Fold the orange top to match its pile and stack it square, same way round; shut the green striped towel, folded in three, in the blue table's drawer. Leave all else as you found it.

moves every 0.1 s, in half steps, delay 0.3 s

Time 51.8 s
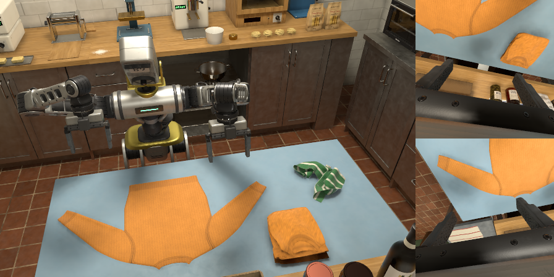C538 R401690477505597476598500519110e339668520 L516690464505597476598500520110e526673540

hold
hold
hold
hold
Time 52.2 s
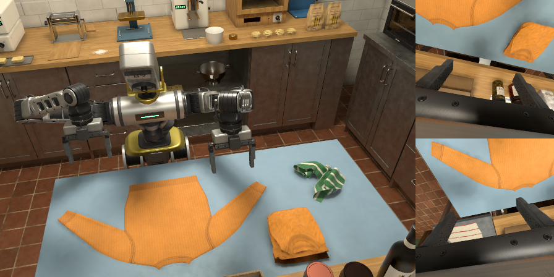C538 R403690467505597476598500519110e342668508 L517689454505597476598500520110e529673528

hold
hold
R498502501500500500496 L501502504500500500496
R486514502502504499500 L508512518503496501500
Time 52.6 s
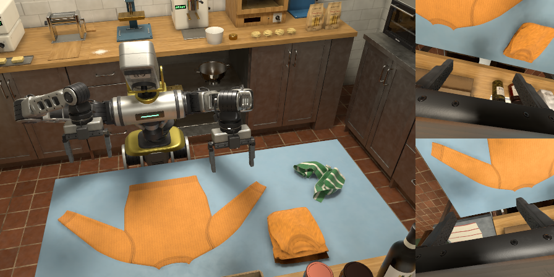C538 R403689468505597476598500519110e342668509 L517689455505597476598500520110e529673528

R473526507504510501495 L516522537503490501493e543510528
R463536508506512500500 L522528550505488503500e550502545
R459540509506514500494 L526534555506488504494e551506549
R455546510508516499500 L527540558506486504500
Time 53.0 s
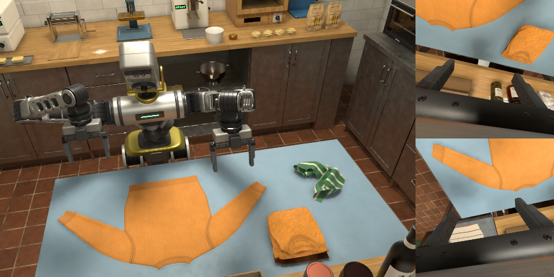C538 R401692468504597476599500517101e340669509 L519691457505597477598500522101e531674529

R453552511508518499493 L528548562508484504494
R451556510508518499500 L529552564509482503500
R451560510508518499493 L530556566508482504493
R451564512510520499500 L532560565508482504500
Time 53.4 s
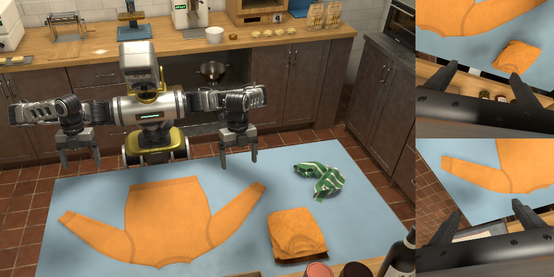C538 R391701470502598481600499505088e333675511 L524699470505598481595501532089e542677539

R451566512510522499493 L531564564510480505493
R453568511510522499500 L530568562510480505500
R455572510510520499492e471532528 L530570560509480503493
R459572509510520499500 L529572556509480503500
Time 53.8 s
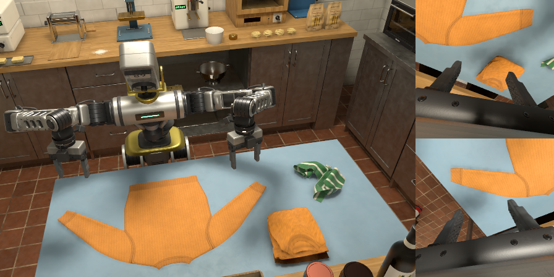C538 R380715473501599488600498490074e324684515 L531712484504599488589502545075e553685551

R461572508508522499494 L525572553508480506493
R465574507508522499500 L525574546508480506500
R469572508508518499497 L525574545508480504496
R472570505504514501500 L523574539507484502500
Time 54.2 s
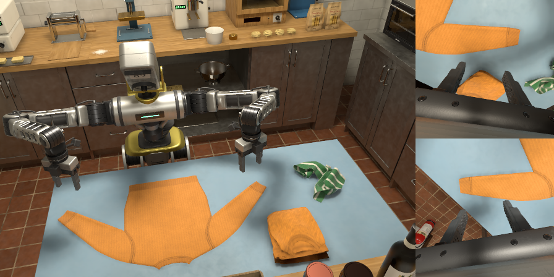C538 R371731475501600495597498474060e317692521 L537728497502600495581501559061e559694563

R474570504503512501497 L519574534503488501497
R478568503500510500500 L517572528500488500500
R480566504500508500500 L516570524500490500500
R482562504500508500500 L515568520500492500500
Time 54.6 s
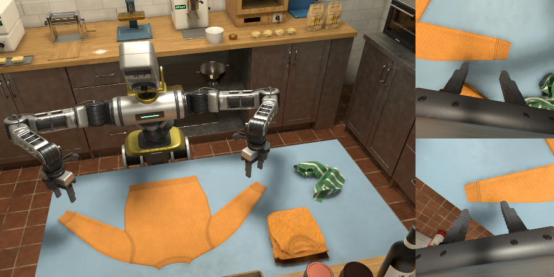C538 R364747476500600500592500462054e313699526 L542745507500600500572500569054e562701574

R485556500500506500496 L514564517500492500496
R490550501500506500500 L511556515500494500500
R492542501500506500500 L508546512500494500500
R494524500 L504526507
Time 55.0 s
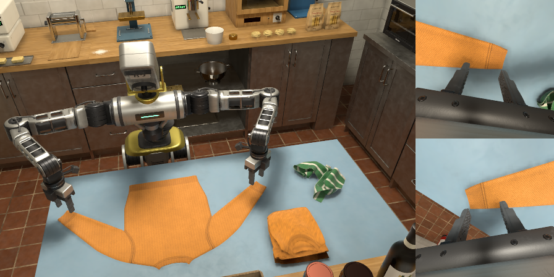C538 R360760477500600500590500456054e311703530 L545758511500600500567500574054e563706581

L503508501
hold
hold
R502500499 L500500500
